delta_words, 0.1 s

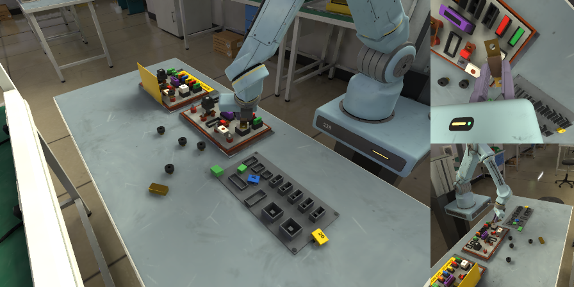R 69 442 634, 7 91 41, 99 -1 -13, 21. Base. Camera 533, -4 65 76, 100 6 0

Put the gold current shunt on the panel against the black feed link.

R left 42 up 3 away 34 ccw 12 close 21 B500500500
